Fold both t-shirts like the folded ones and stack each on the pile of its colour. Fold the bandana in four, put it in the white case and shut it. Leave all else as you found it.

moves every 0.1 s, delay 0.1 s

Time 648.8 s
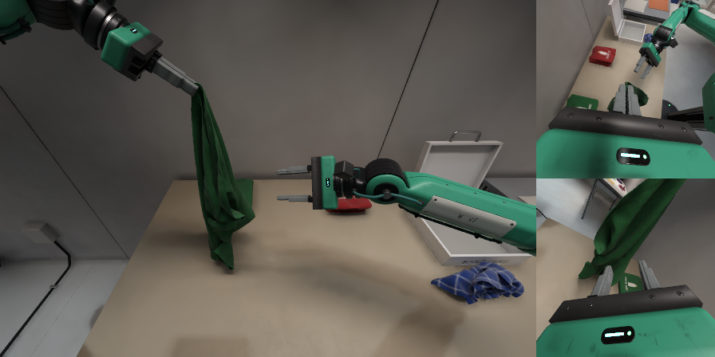C538 R506583344409529530501430571049e640579290 L467531354575564513511507401002e364509277 E500538

R504512493486507508500
R504512492486507508500e504510491
R503511492486507508500e503510492
R503511493486507508500
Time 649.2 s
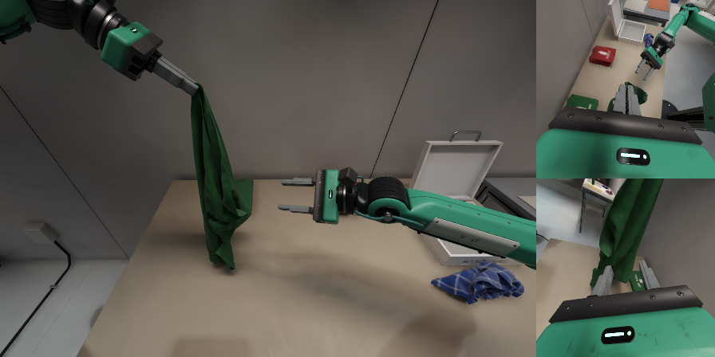C538 R508588341409525534517447583049e643583286 L467531354575564513511507401002e364509277 E500538

R502510494486506509500
R502511494486506509500
R502510494486506508500
R501510494485506508500
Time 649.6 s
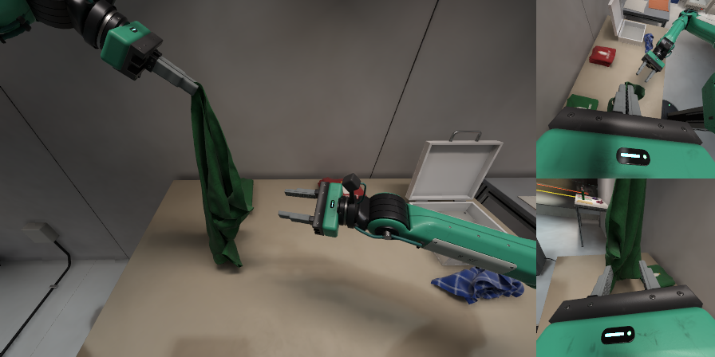C538 R509593339410520538531468590049e643590281 L467531354575564513511507401002e364509277 E500538

R501510494485505508500
R501509494487505508500
R501507495489504507500
R500505496491503505500
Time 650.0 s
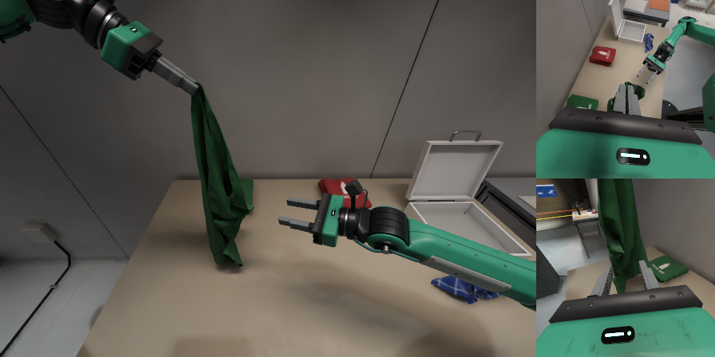C538 R510597337411518541540491591049e643599277 L467531354575564513511507401002e365509277 E500538

R499502497494502503500
R499501498
hold
R500500499500500500500
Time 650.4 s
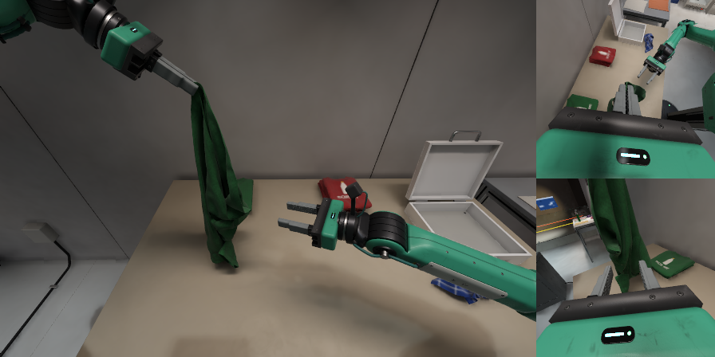C538 R509598336411518542543500590049e642603275 L467531354575564513511507401002e365509277 E500538

hold
hold
hold
hold
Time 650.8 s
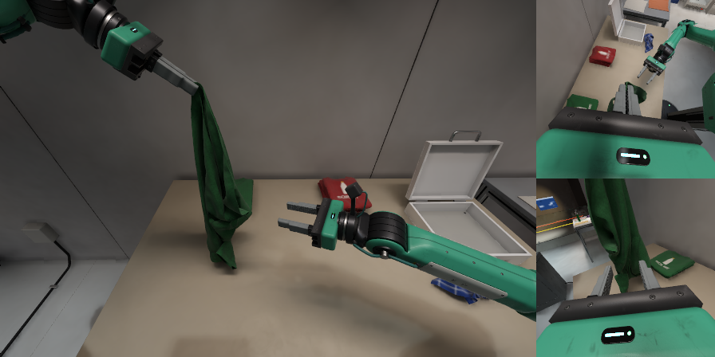C538 R509598336411518542543500590049e642604275 L467531354575564513511507401002e365509277 E500538

hold
hold
hold
hold
